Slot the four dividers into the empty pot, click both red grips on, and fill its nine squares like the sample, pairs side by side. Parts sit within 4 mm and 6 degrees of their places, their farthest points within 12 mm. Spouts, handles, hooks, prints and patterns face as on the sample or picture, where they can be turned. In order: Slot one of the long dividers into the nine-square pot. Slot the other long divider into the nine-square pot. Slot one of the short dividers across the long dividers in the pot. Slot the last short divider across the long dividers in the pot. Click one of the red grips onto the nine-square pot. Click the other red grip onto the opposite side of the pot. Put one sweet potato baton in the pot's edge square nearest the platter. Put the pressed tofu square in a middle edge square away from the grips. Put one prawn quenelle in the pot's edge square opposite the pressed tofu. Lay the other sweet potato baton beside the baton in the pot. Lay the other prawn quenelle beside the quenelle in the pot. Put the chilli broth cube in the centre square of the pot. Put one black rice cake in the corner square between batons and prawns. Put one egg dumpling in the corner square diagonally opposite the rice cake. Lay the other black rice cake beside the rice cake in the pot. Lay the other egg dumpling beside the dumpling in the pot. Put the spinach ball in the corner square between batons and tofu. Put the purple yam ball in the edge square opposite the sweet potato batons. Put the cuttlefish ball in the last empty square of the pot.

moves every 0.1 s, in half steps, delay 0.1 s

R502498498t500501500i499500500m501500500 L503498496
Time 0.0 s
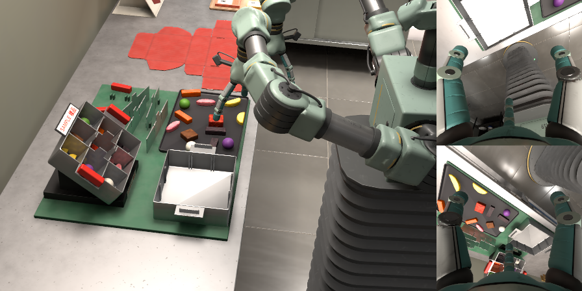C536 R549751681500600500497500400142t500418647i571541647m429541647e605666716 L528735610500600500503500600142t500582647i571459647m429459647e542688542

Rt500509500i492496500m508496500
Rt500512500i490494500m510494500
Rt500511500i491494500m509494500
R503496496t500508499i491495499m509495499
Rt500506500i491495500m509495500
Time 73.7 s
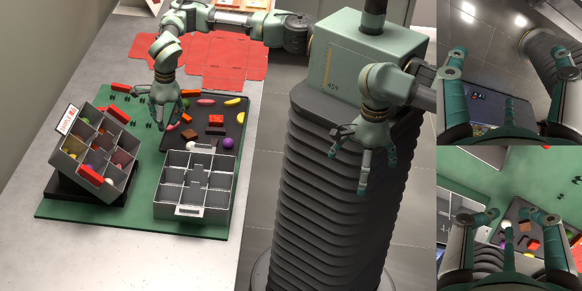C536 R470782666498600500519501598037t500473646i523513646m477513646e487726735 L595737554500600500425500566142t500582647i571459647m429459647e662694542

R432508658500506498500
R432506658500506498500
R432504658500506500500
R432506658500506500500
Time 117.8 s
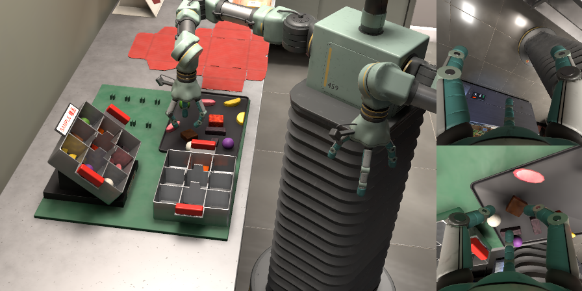C536 R488793680500600499581501559056t500464647i532518647m469518647e495725750 L595737555500600500425500566142t500582647i571459647m429459647e662694542

R502506502
hold
R504498501500500500500
hold
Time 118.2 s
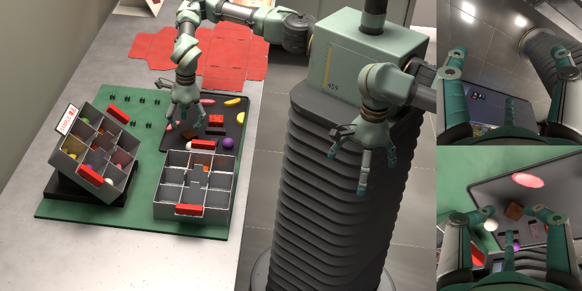C536 R488795680500600500580500560056t500464647i532518647m469518647e495725750 L595737554500600500425500566142t500582647i571459647m429459647e662694542

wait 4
R502496498
hold
hold
hold
R502508498
R502520498
R504542499
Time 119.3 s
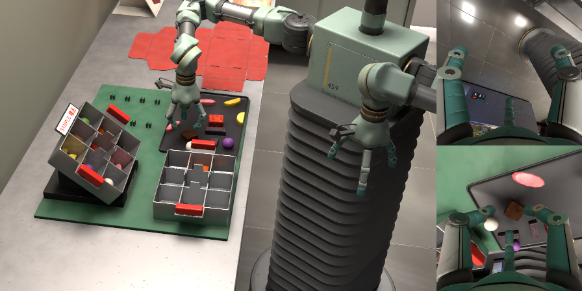C536 R488795680500600500580500560056t500464647i532518647m469518647e495725749 L595737554500600500425500566142t500582647i571459647m429459647e662694542

R502554498
R502554500
R502544500
hold
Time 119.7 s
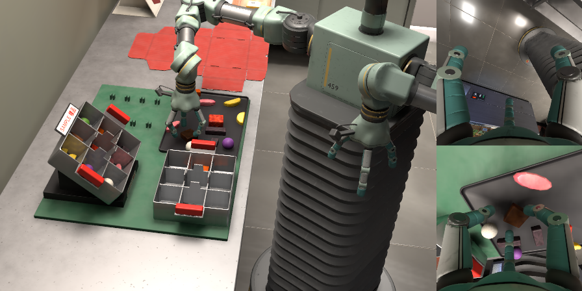C536 R488803680500600500580500560056t500464647i532518647m469518647e494727748 L595737554500600500425500566142t500582647i571459647m429459647e662694542

R504512501
hold
hold
hold
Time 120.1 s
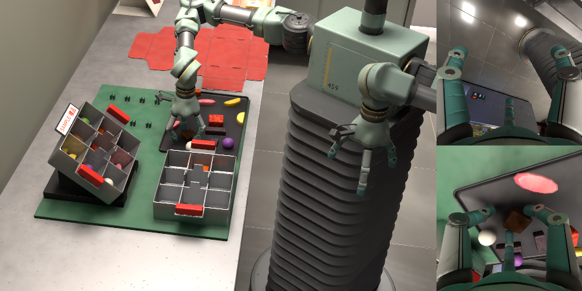C536 R488806680500600500580500560056t500464647i532518647m469518647e494727747 L595737554500600500425500566142t500582647i571459647m429459647e662694542

Rt500498499i498499500m501499500
hold
Rt500499500
Ri498499500m502499500
Ri498499500
Ri498499500
Ri498499500m502499500
Ri498499500
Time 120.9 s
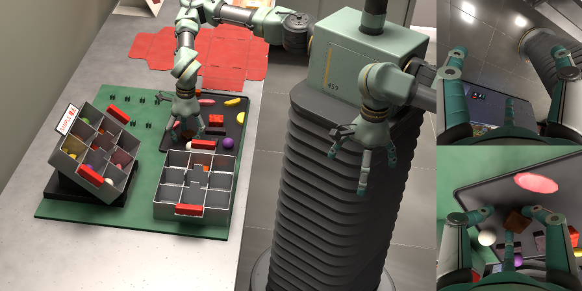C536 R488806680500600500580500560052t500462647i528516647m471517647e494728747 L595737554500600500425500566142t500582647i571459647m429459647e662694542

Ri498499500
hold
Ri498499500m501499501
hold
Ri497498500
Ri497498499m503499499
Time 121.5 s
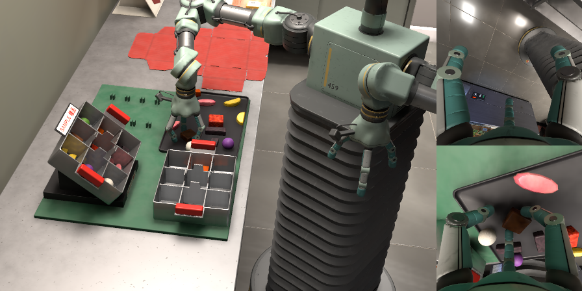C536 R488806680500600500580500560051t500462647i527515647m471516648e494728747 L595737554500600500425500566142t500582647i571459647m429459647e662694542

R502496500i496498499m504499499
R502486500
R502470500
R502442498
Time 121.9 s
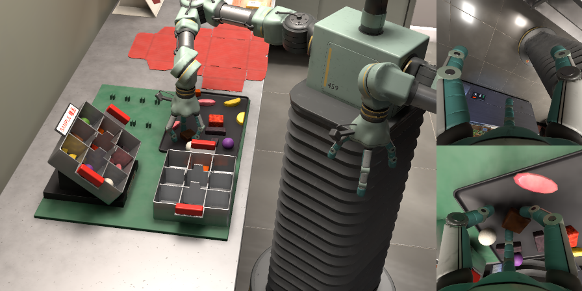C536 R488805680500600500580500560050t500462647i526514647m472515647e494727748 L595737554500600500425500566142t500582647i571459647m429459647e662694542

R502418490500504500500
R496404458500514500500
R490404422500528500500e458482428
R483416386500538500500e441480390
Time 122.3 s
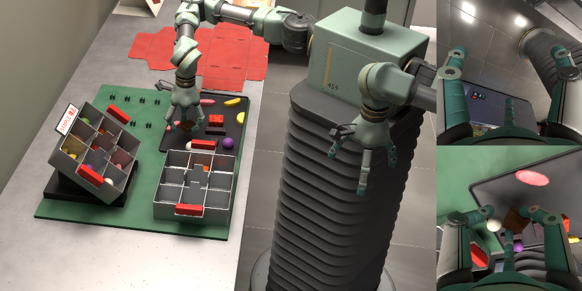C536 R487792675500600499584500555049t500462647i526514647m473515647e492725745 L595737555500600500425500566142t500582647i571459647m429459647e662694542

R479430365502546500500e438480365
R479442355500550500500e445482352
R480448351500552500500
R479450348500552500500
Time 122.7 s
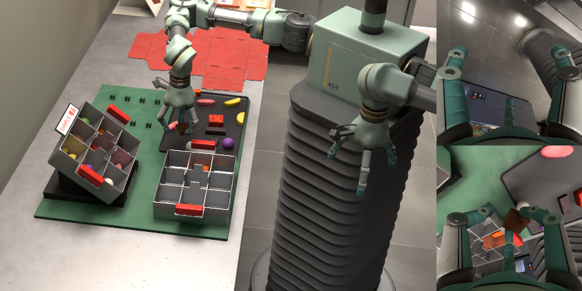C536 R483783653500600500595500532049t500462647i526514647m473515647e484722724 L594738554500600500425500566142t500582647i571459647m429459647e662694542

R479454348500552500500
R479466348500552502500
R480484353498550502500
R482512372498542502500
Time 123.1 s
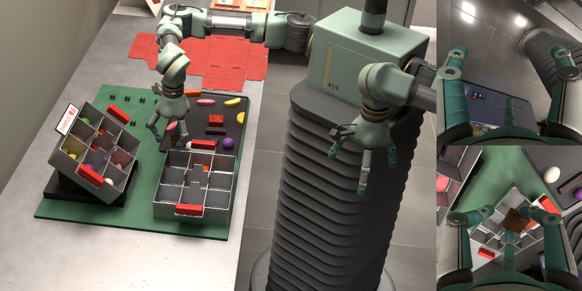C536 R480777629500600500600500504049t500462647i525514647m473515647e480720700 L595737554500600500425500566142t500582647i571459647m429459647e662694542

R486538401498534500500
R492548439500522500500
R496542469
R500528490
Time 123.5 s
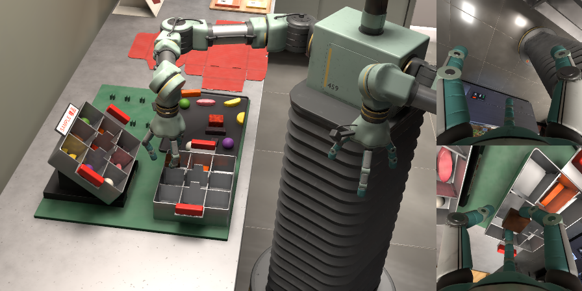C536 R478783616500600500599500489049t500462647i525514647m473515647e481724687 L595737554500600500425500566142t500582647i571459647m429459647e662694542

R500514498
R502506500498500502500
hold
hold
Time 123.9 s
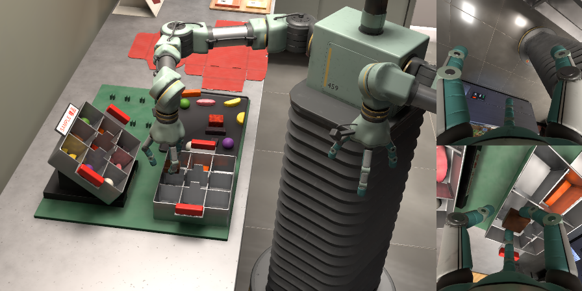C536 R478786616500600500599500489049t500462647i525514647m473515647e481726687 L595737554500600500425500566142t500582647i571459647m429459647e662694542

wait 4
R501496504
hold
hold
hold
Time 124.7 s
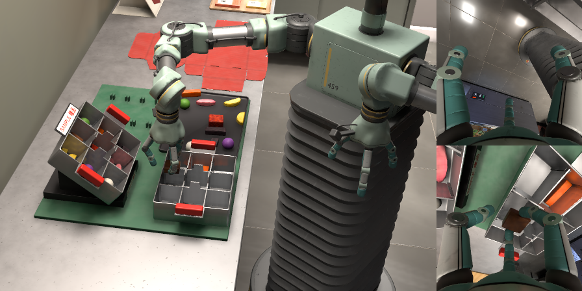C536 R477785616500600499599500489049t500462647i525514647m473515647e481726687 L595737554500600500425500566142t500582647i571459647m429459647e662694542

R504504503500502500500
R504510503
R504522503502502498500
R504528503502502498500
R502530502
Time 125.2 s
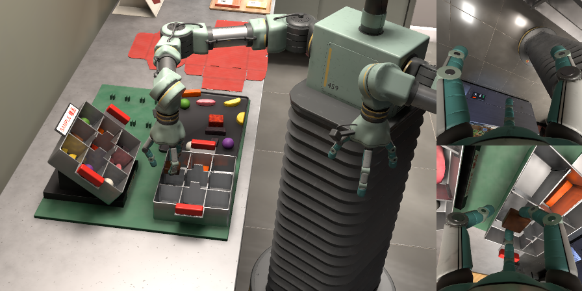C536 R478788616500600500599500488049t500462647i525514647m473515647e481727687 L595737554500600500425500566142t500582647i571459647m429459647e662694542

R502524502500502500500
R502514500
hold
hold
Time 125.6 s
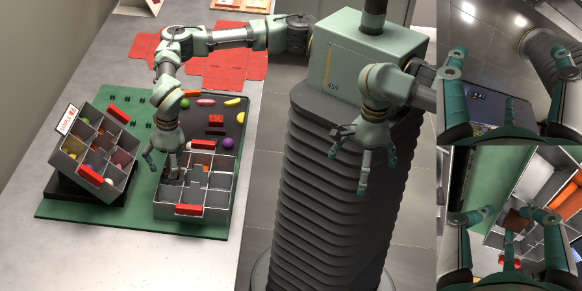C536 R478792616500600500599500487049t500462647i525514647m473515647e482729687 L595737554500600500425500566142t500582647i571459647m429459647e662694542

hold
hold
Rt500495501i504502501m496502501
hold
Rt500495501
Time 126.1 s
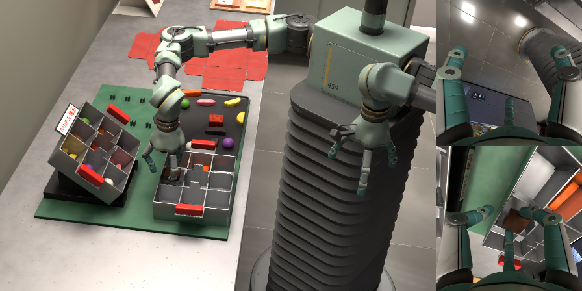C536 R478792616500600500599500487054t500459647i528515647m471517648e482730687 L595737554500600500425500566142t500582647i571459647m429459647e662694542

R502498502t500495501i503502501m496502501
Rt500495500i503503501m496502501
Rt500495500i503503501m496502501
Rt500495500i503503501m497502501
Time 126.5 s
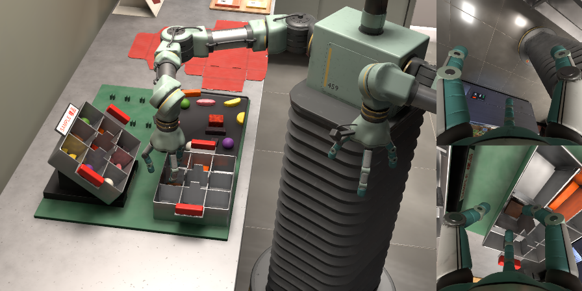C536 R478792616500600500599500487064t500453648i531518649m467519649e482730687 L595737554500600500425500566142t500582647i571459647m429459647e662694542

Rt500495500i504502501m497503501
Rt500495500i504502501m496503501
Rt500495500i504502501
Rt500495499i504502500m496502500
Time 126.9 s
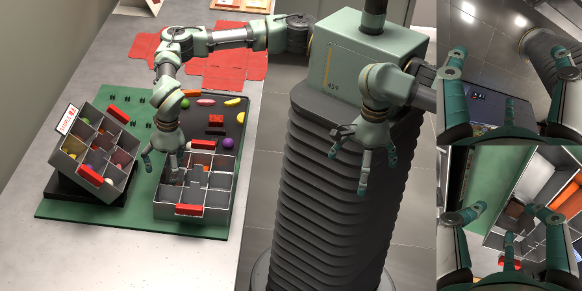C536 R478792616500600500599500487074t500448648i535520650m463521650e482730687 L595737554500600500425500566142t500582647i571459647m429459647e662694542

Rt500495499i504502500m496502500
Rt500495499i504502500m496502500
Rt500496499i504502500m496502500
R502494502t500507500i506504497m497502497
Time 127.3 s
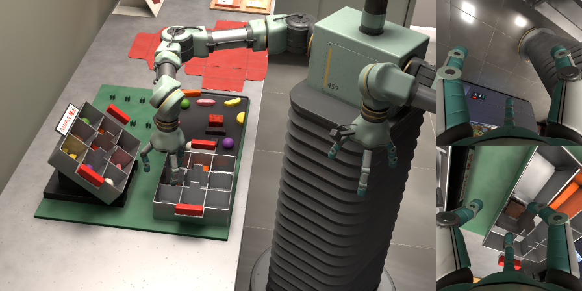C536 R478792616500600500599500487085t500441647i540522650m458524650e482730687 L595737554500600500425500566142t500582647i571459647m429459647e662694542

R502484502t500500499i512507497m490506497
R504472499t500493500i515509497m487508497
R517456485
R532448472
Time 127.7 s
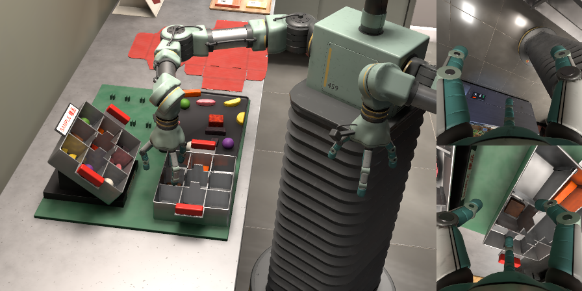C536 R478789616500600500599500487107t500437647i553531647m447531647e482728686 L595737554500600500425500566142t500582647i571459647m429459647e662694542

R538456465
R535474470
R523488480498500502500m499500500
hold
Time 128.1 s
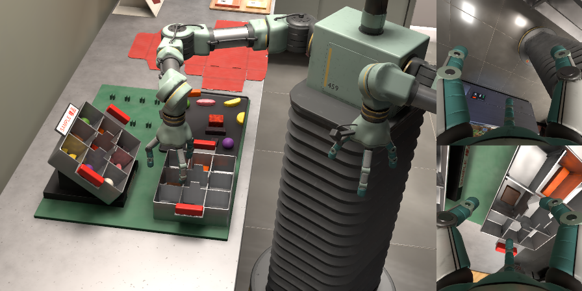C536 R483784611500600500599500487112t500436647i556532646m445532647e482725682 L595737554500600500425500566142t500582647i571459647m429459647e662694542

R507496497
R504498501500500500500
hold
hold
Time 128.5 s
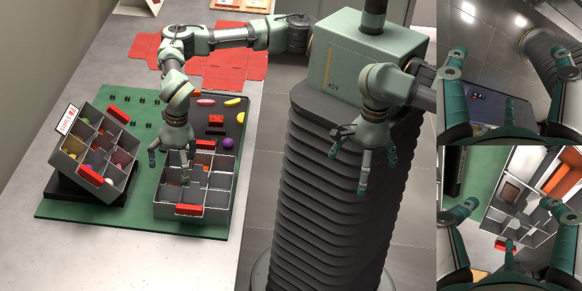C536 R484784610500600500599500487112t500436647i556532646m444532647e482725681 L595737554500600500425500566142t500582647i571459647m429459647e662694542

hold
R501486504t500505500i495497500m504498500
R501474513500496500500t500512500i489494500m510494500
R501462533500488500500i489494500m510494500
R502458560500476500500t500508500i489494500m510494500
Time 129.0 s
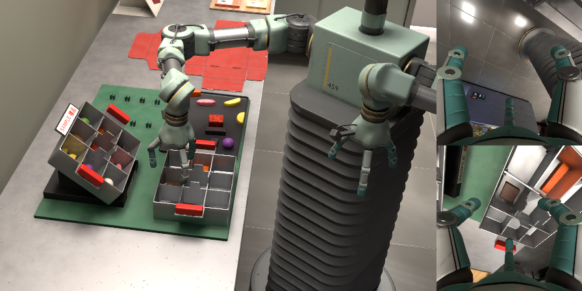C536 R484782611500600500599500488097t500444647i549528646m450529647e482724682 L595737554500600500425500566142t500582647i571459647m429459647e662694542

R501464594500462500500t500504500i489494500m510494500
R501476625500452500500t500504500i489494500m510494500
R500492645500444500500t500505500i490494500m510494500
R500502657500440500500t500509500i490494500m511494500
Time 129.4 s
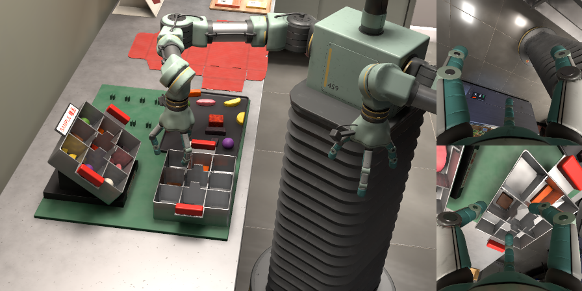C536 R484777625499600499600501508074t500450647i536521646m462522647e480720699 L595737554500600500425500566142t500582647i571459647m429459647e662694542

R501510660500436500500t500512500i490494500m511494500
R505512660500436500500t500512500i496498500m509495500
R512512660502436500500t500512500i496498500m505497500
R516512659502436500500t500504499i496497499m504498499
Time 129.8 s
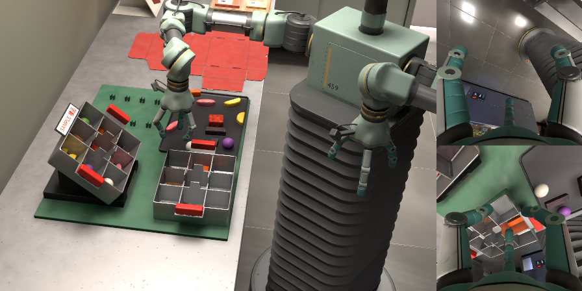C536 R483779650499600499591501540049t500464647i527516646m474515647e484721724 L595737554500600500425500566142t500582647i571459647m429459647e662694542

R522512660502434500500t500513496i481489493m517490493
R526512659502434500500t500503499i498499499m503498499
R532512658500434500500t500512497i489494496m512493495
R539512655500436500500t500498502i508505503m492505503
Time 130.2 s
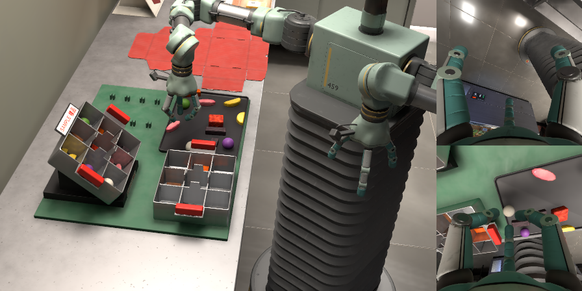C536 R486781675499600499572501569028t500473645i518510643m483510644e494722748 L595737554500600500425500566142t500582647i571459647m429459647e662694542

R543512654502436500500t500498502i507504503
R548512651502436500500e622516628
R552512650502434500500e634514620
R557514649502434500500e646506612
